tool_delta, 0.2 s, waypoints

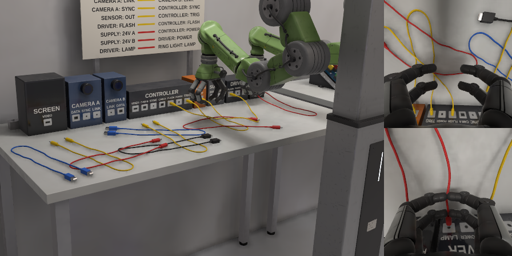R 282 516 2098, -1 100 0, -83 0 -56, 0, tips 18 -8 131, 18 6 131, -18 8 130, -18 -9 130. L 69 466 1770, 0 100 0, -80 0 -59, 40, tips 18 28 130, 18 -27 130, -18 -27 130, -18 27 130. Base. Camera 551, 1 30 95, 100 -2 0

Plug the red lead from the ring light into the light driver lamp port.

R495500500500499500501t500504498i500494496m500495497r500506497 L500500500500500500501t500500500i500500500m500500500r500500500 B500500500
